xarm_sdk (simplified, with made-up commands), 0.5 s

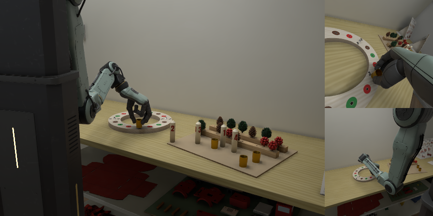R 531 -75 57, 1 0 -100, 20 -98 1, 20, tips 20 36 148, 31 76 150, 8 76 149, -13 52 67. Base. Camera -813 -559 506, 93 26 -26, 27 -96 1
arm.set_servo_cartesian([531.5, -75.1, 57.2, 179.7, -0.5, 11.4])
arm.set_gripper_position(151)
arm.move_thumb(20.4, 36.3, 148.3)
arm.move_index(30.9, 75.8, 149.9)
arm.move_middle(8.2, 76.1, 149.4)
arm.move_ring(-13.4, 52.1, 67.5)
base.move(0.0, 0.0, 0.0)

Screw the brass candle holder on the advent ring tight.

arm.set_servo_cartesian([532.2, -74.9, 58.1, 180.0, -0.1, 3.6])
arm.set_gripper_position(166)
arm.move_thumb(20.3, 35.3, 148.3)
arm.move_index(30.9, 76.8, 149.9)
arm.move_middle(8.2, 77.2, 149.5)
arm.move_ring(-13.4, 52.2, 67.5)
